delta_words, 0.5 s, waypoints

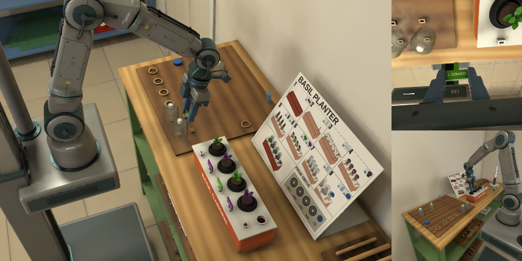R -38 988 1004, -25 96 -10, 37 0 -93, 33. Base. Camera 1174, -1 73 69, 100 1 0

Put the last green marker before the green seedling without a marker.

R right 40 down 38 near 83 cw 1 close 6 B500500500
